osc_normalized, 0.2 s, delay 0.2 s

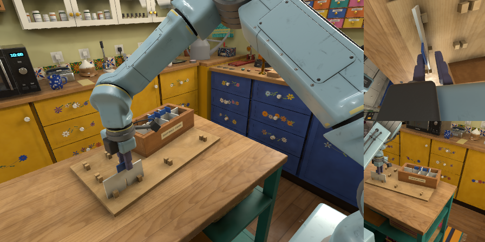R 545 188 944, 0 0 -100, 99 16 0, 20. Base. Camera 102 328 1279, 72 -53 -44, -61 -79 -5

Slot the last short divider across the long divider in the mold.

[0.001, 0.002, -0.002, 0.000, 0.000, 0.000, 0.44, 0.000, 0.000, 0.000]
